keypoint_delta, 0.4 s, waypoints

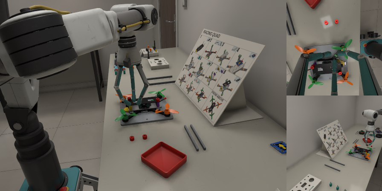R -61 347 697, 0 100 0, -87 0 49, 24, tips 0 -18 200, 16 9 199, -15 9 199. Base. Camera 428, -3 42 91, 100 8 0

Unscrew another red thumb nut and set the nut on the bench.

R477500581477500478521499526t500500500i500500500m500500500 B500500500
